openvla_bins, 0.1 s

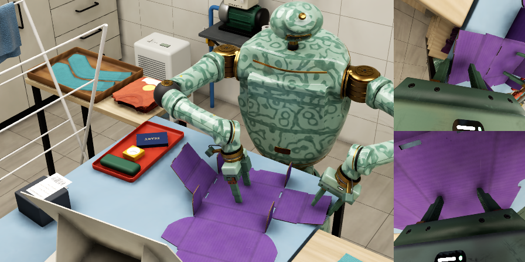R 142 183 1877, 26 86 44, 35 -51 78, 80. L 373 223 1792, -37 70 62, -86 -51 6, 45. Base. Camera 1186, -2 -84 -54

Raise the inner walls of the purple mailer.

128 128 128 128 128 128 185 127 124 126 132 122 137 104 128 128 128
